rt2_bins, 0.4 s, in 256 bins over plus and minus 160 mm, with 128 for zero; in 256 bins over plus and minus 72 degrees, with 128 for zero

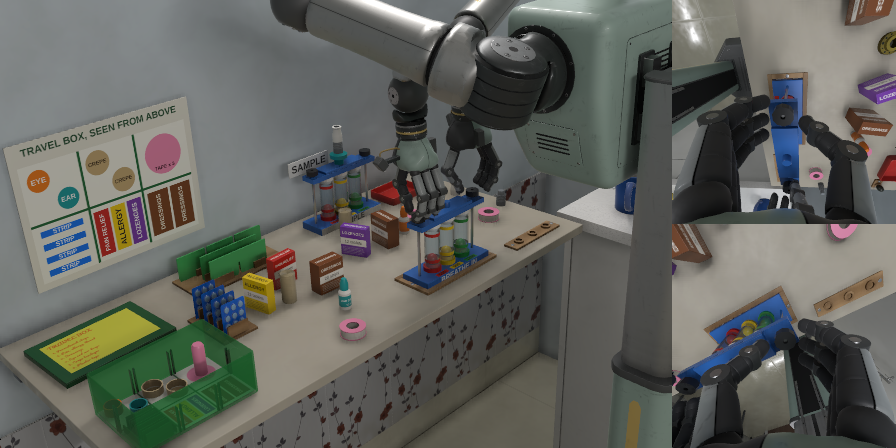R 389 -85 1074, -3 -6 -100, -39 -92 6, 34, tips 0 -27 145, 23 25 147, 0 25 147, -23 24 147. L 390 79 1075, -7 0 -100, 99 -15 -7, 34, tips 0 27 145, 23 -24 147, 0 -25 147, -23 -25 147. Base. Camera -643 1193 1759, 68 -59 -42, -68 -73 -6

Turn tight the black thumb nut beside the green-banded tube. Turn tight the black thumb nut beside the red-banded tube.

0 127 128 128 128 127 218 186 128 128 128 128 128 128 128 128 128 128 128 128 128 129 128 128 129 218 186 128 128 128 128 128 128 128 128 128 128 128 128 128 128 128
